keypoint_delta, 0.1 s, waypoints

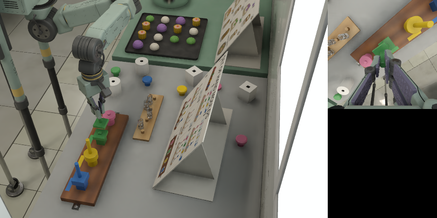R -235 924 967, -1 100 1, -78 0 -62, 9. Base. Camera 1081, -2 69 72, 100 2 0

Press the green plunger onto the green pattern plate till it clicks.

R494509484494501493507501503 B500500500
